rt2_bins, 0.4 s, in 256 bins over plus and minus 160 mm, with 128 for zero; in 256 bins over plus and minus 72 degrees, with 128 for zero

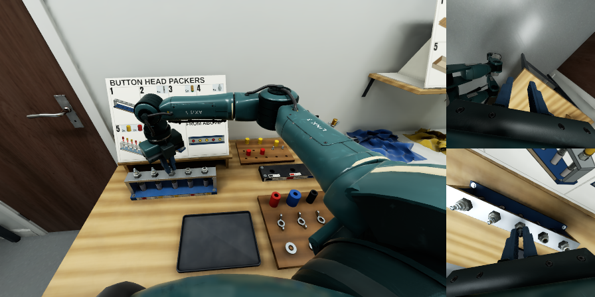R 514 -82 116, 1 -2 -100, 22 -97 2, 10. L 330 330 238, 1 1 -100, 100 0 1, 29. Base. Head -30 39. Camera 103 -43 500, 67 -39 -63, -51 -86 0

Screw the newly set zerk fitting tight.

0 128 128 127 129 127 63 241 128 128 128 128 128 128 187 128 128 128 128 128
